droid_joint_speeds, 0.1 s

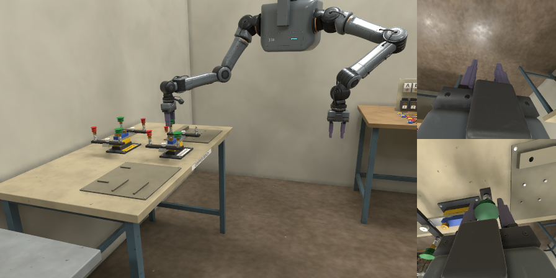R joints 26 14 27 57 -13 -87 58, 523 -505 132, 0 1 -100, -97 -26 0, 48. L joints 38 69 -81 108 -54 -27 135, 301 370 119, 0 0 -100, 30 -96 0, 41. Torso joints 686. Base. Camera 1864 683 544, -79 -54 -28, -56 83 -3

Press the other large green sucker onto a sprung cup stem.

[0.01, 0.01, 0.00, -0.01, 0.00, 0.00, 0.00, 0.35, 0.00, -0.01, 0.00, 0.00, 0.00, 0.00, 0.01, 0.56, 0.000, 0.000, 0.000, 0.00]
